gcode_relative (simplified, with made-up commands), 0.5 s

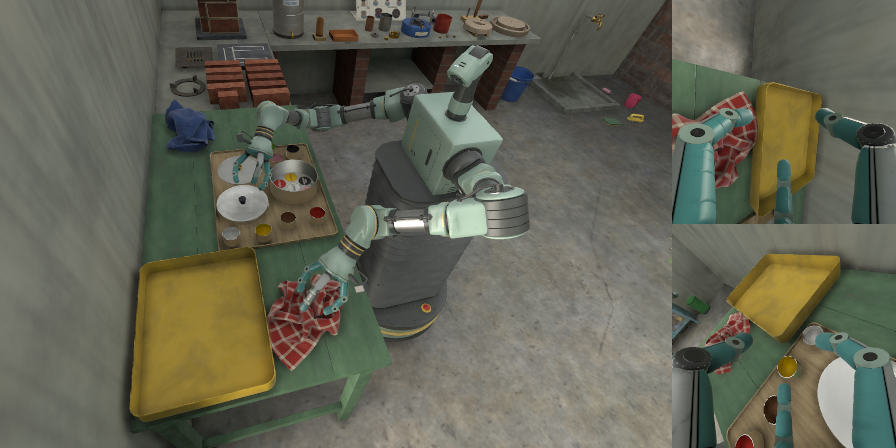R 665 -70 211, 41 72 -56, 19 -66 -72, 80, tips 0 -48 147, 41 24 146, -41 24 146. L 583 420 256, 64 34 -69, 48 53 70, 80, tips 0 48 147, 42 -24 147, -42 -24 147. Base. Camera 717 820 1038, -25 -60 -76, -95 28 9

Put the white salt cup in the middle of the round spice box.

T1 G91 G1 X40.5 Y29.9 Z-34.1 A0.4 B9.8 C-18.6 S80.9
T2 G91 G1 X0.0 Y0.0 Z0.0 A0.0 B0.0 C0.0 S80.9
